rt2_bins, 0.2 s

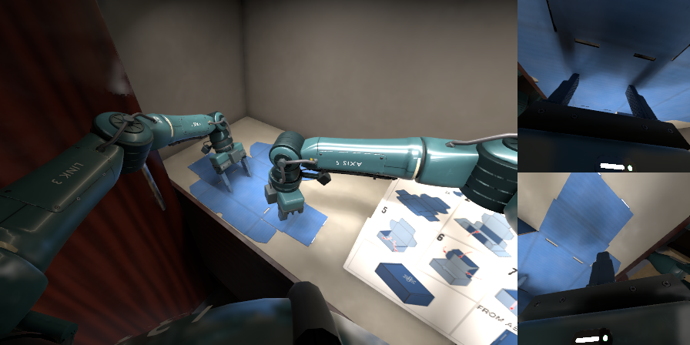R 432 17 66, 1 -3 -100, -89 -45 0, 0. L 581 181 18, -20 -38 -90, 89 -47 0, 85. Base. Head 12 42. Camera 107 16 506, 73 15 -67, 20 -98 0

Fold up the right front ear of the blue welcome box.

0 105 130 114 123 134 128 255 128 128 128 128 128 128 58 128 128 128 128 128
